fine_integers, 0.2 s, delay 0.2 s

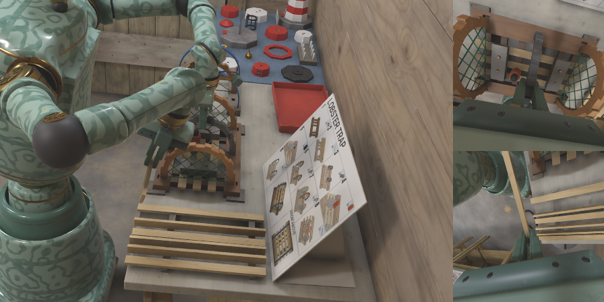R 379 -279 207, -31 0 -95, 95 0 -31, 7. L 479 14 125, 0 1 -100, 0 -100 -1, 13. Base. Camera 506 -1212 956, 3 80 -60, 100 3 9
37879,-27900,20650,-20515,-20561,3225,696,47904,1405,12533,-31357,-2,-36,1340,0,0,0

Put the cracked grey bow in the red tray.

37874,-27911,20656,-20518,-20564,3208,0,47964,1428,17779,-31371,2,-48,28,-2,1,0
